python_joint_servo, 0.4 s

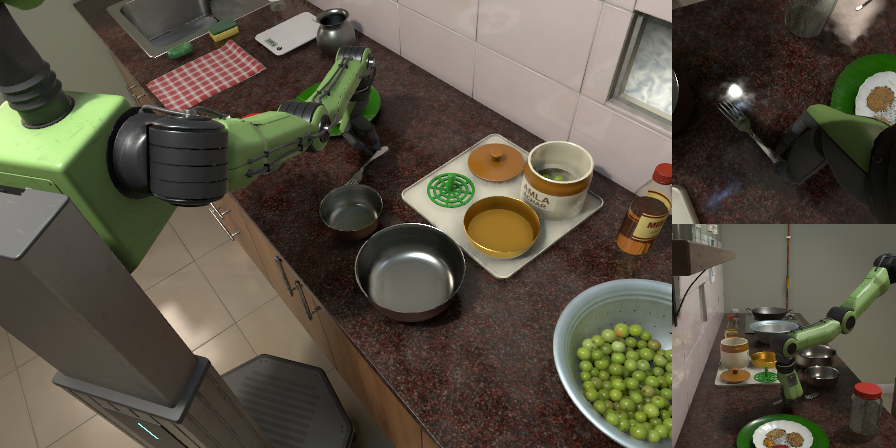R joints 53 2 34 -96 -84, 588 -231 26, -20 -61 -76, 1 78 -63, 13, tips 15 31 124, 21 58 127, 1 59 125, -10 38 60. Torso joints 769. Base. Camera -327 -575 894, 58 31 -76, 31 -94 -15
arm.servo_j([0.925, 0.043, 0.598, -1.675, -1.474])
arm.gripper.move(0.013)
arm.move_thumb(0.015, 0.031, 0.124)
arm.move_index(0.021, 0.058, 0.127)
arm.move_middle(0.001, 0.059, 0.125)
arm.move_ring(-0.010, 0.038, 0.060)
torso.move(0.769)
base.move(0.000, 0.000, 0.000)

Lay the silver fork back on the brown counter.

arm.servo_j([0.928, 0.043, 0.594, -1.675, -1.474])
arm.gripper.move(0.035)
arm.move_thumb(0.015, 0.022, 0.124)
arm.move_index(0.023, 0.072, 0.125)
arm.move_middle(0.007, 0.074, 0.125)
arm.move_ring(-0.010, 0.040, 0.066)
